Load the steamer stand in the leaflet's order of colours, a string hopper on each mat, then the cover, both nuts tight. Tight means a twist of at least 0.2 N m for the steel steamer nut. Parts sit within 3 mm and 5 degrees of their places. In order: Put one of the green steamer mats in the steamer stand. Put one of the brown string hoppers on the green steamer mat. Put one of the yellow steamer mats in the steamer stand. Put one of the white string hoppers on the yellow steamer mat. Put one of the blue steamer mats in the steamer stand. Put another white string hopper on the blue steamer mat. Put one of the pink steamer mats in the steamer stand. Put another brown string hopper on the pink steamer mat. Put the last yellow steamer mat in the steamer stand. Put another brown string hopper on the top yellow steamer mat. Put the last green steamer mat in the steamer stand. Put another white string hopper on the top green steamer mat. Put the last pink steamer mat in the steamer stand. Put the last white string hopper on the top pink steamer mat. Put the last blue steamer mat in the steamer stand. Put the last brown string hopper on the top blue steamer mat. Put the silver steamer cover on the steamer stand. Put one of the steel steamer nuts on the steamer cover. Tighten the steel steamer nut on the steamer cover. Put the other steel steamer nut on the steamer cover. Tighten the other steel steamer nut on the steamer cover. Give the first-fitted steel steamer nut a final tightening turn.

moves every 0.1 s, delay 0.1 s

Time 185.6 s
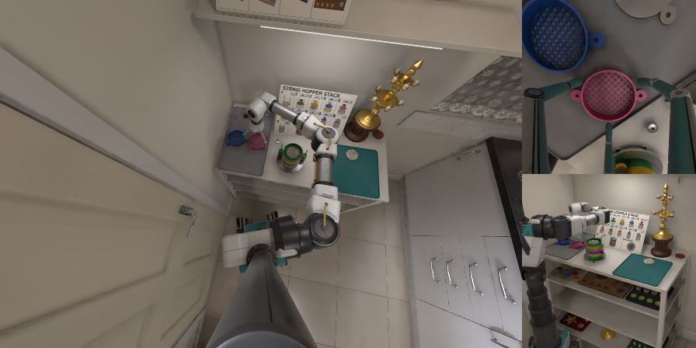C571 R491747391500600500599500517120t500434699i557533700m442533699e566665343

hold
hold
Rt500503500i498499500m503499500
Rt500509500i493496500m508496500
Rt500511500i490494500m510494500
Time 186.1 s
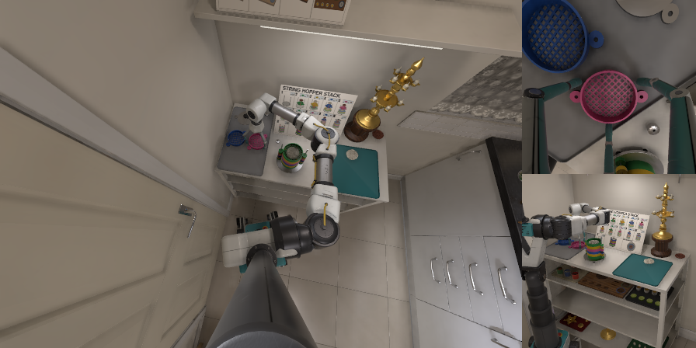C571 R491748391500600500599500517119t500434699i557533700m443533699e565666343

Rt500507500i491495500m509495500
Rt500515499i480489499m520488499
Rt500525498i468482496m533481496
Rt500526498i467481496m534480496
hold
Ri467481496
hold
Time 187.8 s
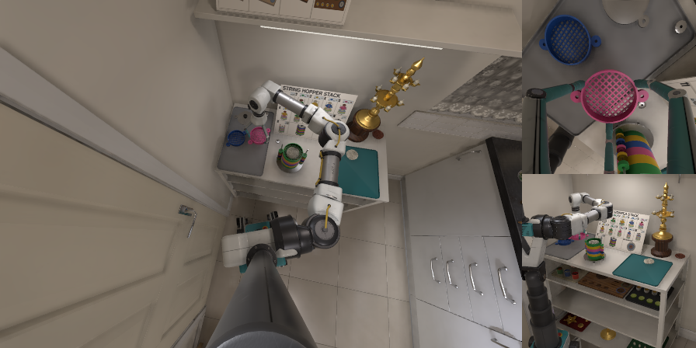C571 R495725388500600500599500510105t500443699i551530699m449530699e572654342

R529440479499515500500
R534446476499518500500
R539454472499521499500
R543464470499522499500
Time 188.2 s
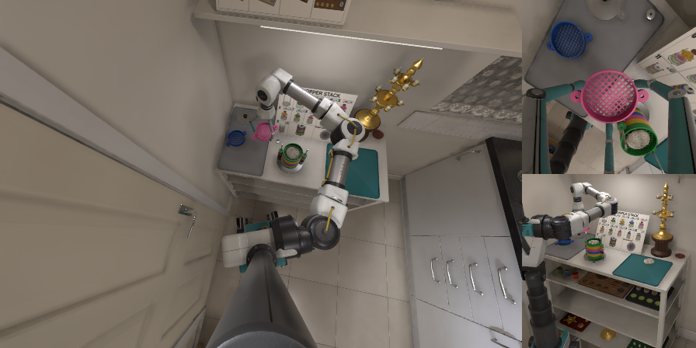C571 R505706382499600501600501494105t500443699i551530699m449530699e582646338

R545475468499523499500
R545485468499524499500
R545492468500524500500
R545496468500524500500
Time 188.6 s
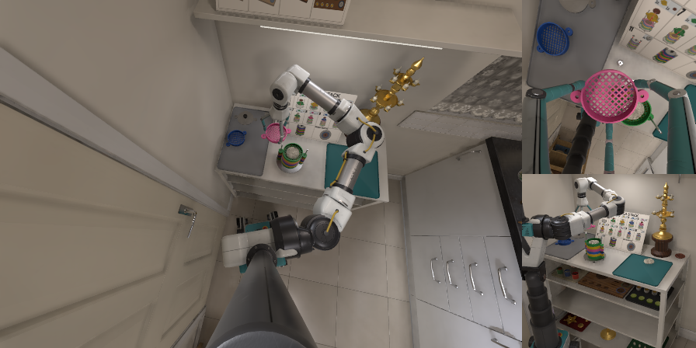C571 R519696373500600500595501468105t500443699i551530699m449530699e595643331

R545498468499523500500
R542500469499522499500i466482496m534480495
R538502472499520499500
R528506479499515499500
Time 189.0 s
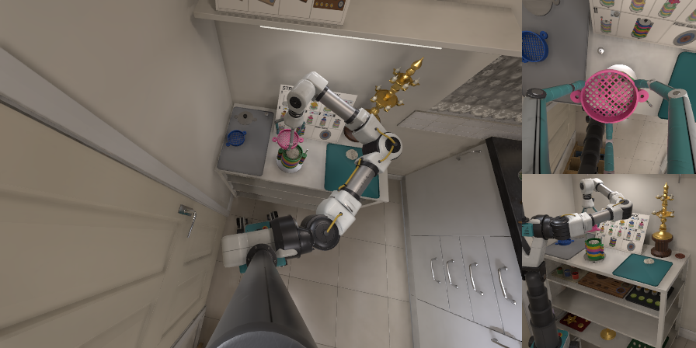C571 R533696363499600501583501445105t500443699i551530700m449530699e609644321

R518509486499510500500
R509508492
hold
R500501498500501499500
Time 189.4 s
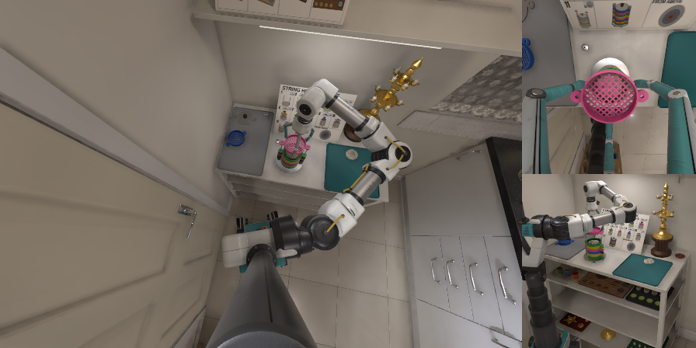C571 R541698358500600500575500434105t500443699i551530700m449530699e615646314

R499499498
hold
hold
R499499499
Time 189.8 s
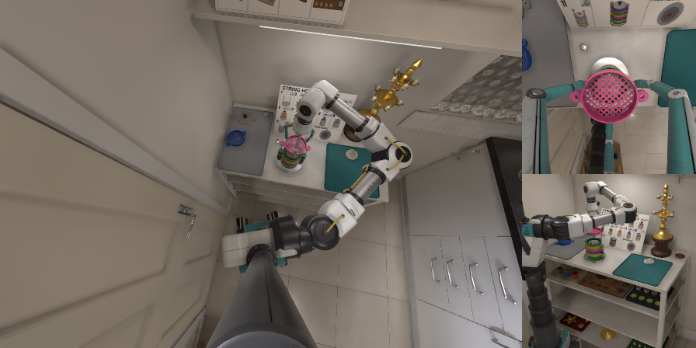C571 R541699358500600500574500433105t500443699i551530700m449530699e616646314

R498501499500501500500m535481495
R497503499
R498504499
R498504499
R499504499e503499497
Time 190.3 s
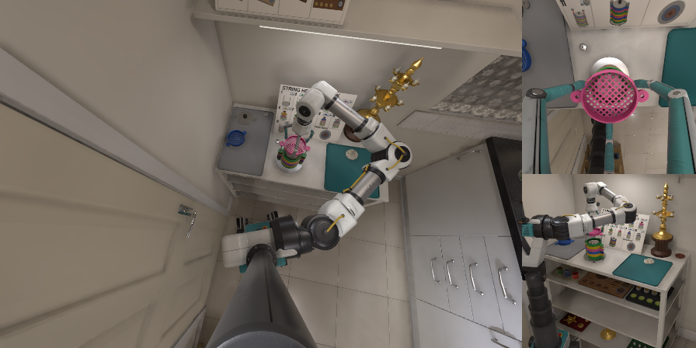C571 R541700358500600500574500432105t500443699i551530700m449530699e615646314

R499505499
R499505499
R499505499
R499504498
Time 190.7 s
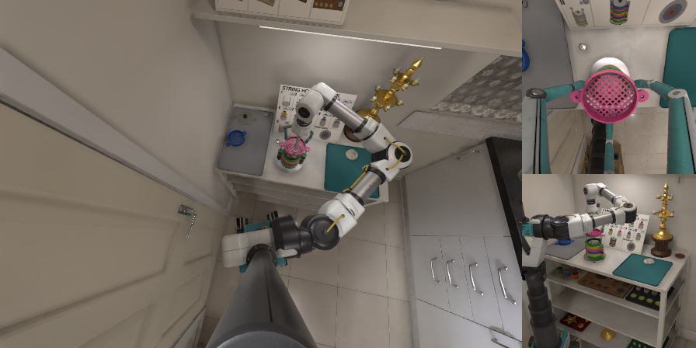C571 R541702358500600500574500432105t500443699i551530699m449530699e616646314

R499503498
hold
hold
R499499499
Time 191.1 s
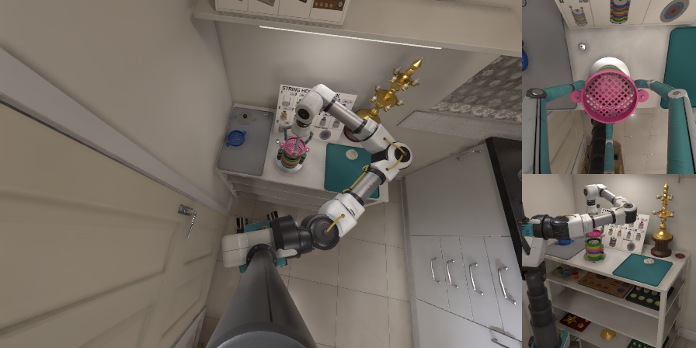C571 R541704358500600500574500432105t500443699i551530700m449530699e616647314

R499499499
hold
R499500499
R499504499
R499510498
R499518498
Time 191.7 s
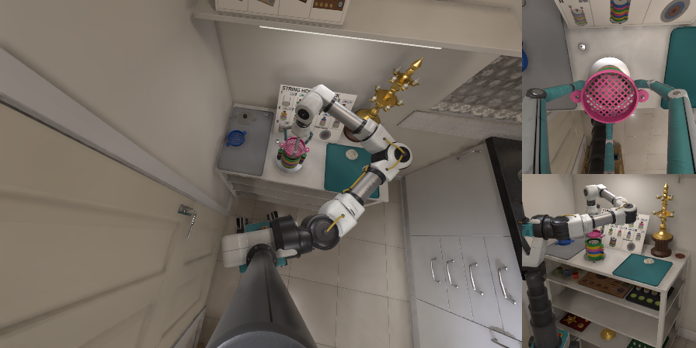C571 R541705358500600500574500432105t500443699i551530699m449530699e616647314

R499524499
R499523499
R499518499
R499513498
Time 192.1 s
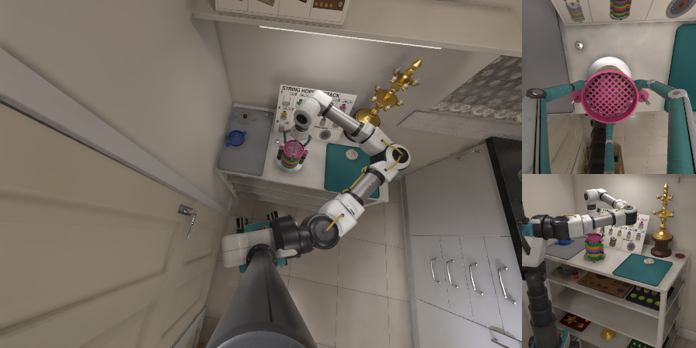C571 R541712358500600500574500432105t500443699i551530700m449530699e616650314

R499509499501500500500i465483495
R499506499
Rt500518499i474487498m526486498
Rt500506500i491495500m509495500
